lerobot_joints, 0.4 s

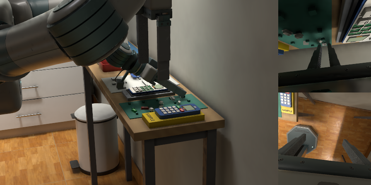R joints 132 67 -100 123 -61 105 -121, 417 -363 254, 0 0 -100, 0 -100 0, 128. L joints 91 24 -111 124 -154 86 111, 652 50 22, 80 -5 -59, 4 100 -3, 21. Torso joints 595. Camera 92 -1325 555, 27 90 -34, 95 -30 -3
{"right_j1.pos": 131.7, "right_j2.pos": 67.0, "right_j3.pos": -100.0, "right_j4.pos": 123.1, "right_j5.pos": -60.5, "right_j6.pos": 104.7, "right_j7.pos": -121.4, "right_grip.pos": 100, "left_j1.pos": 91.2, "left_j2.pos": 23.8, "left_j3.pos": -110.8, "left_j4.pos": 124.0, "left_j5.pos": -154.0, "left_j6.pos": 85.9, "left_j7.pos": 110.8, "left_grip.pos": 16, "t1.pos": 594.6}

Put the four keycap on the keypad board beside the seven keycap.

{"right_j1.pos": 131.8, "right_j2.pos": 67.0, "right_j3.pos": -100.0, "right_j4.pos": 123.1, "right_j5.pos": -60.5, "right_j6.pos": 104.7, "right_j7.pos": -121.4, "right_grip.pos": 100, "left_j1.pos": 91.8, "left_j2.pos": 23.9, "left_j3.pos": -110.3, "left_j4.pos": 124.4, "left_j5.pos": -153.1, "left_j6.pos": 86.1, "left_j7.pos": 110.5, "left_grip.pos": 8, "t1.pos": 594.7}
